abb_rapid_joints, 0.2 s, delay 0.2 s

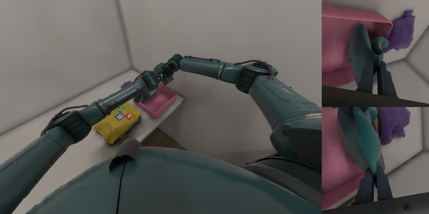R joints 77 33 -88 74 75 -45 -80, 655 -128 921, 51 35 -79, 65 44 61, 7. L joints 62 -1 -72 73 17 -87 10, 594 -42 921, 66 11 -74, 60 53 60, 9. Torso joints 411. Base. Head -14 50. Camera 104 -19 1334, 62 -16 -77, -24 -97 0
T_ROB_R: MoveAbsJ [77.4,33.2,-87.9,74.2,75.2,-44.9,-79.9], vmax, fine, tool0;
T_ROB_R: g_MoveTo 7.5;
T_ROB_L: MoveAbsJ [61.9,-1.0,-71.8,73.2,17.0,-86.9,10.3], vmax, fine, tool0;
T_ROB_L: g_MoveTo 8.9;
Set_torso [410.9];
Set_base [0.0,0.0,0.0];
Set_head [-14.1,50.0];

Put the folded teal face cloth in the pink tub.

T_ROB_R: MoveAbsJ [76.2,34.8,-88.1,76.2,73.5,-43.0,-78.7], vmax, fine, tool0;
T_ROB_R: g_MoveTo 5.2;
T_ROB_L: MoveAbsJ [61.2,-1.6,-73.1,73.2,15.2,-87.4,11.6], vmax, fine, tool0;
T_ROB_L: g_MoveTo 6.0;
Set_base [0.0,-0.1,0.0];
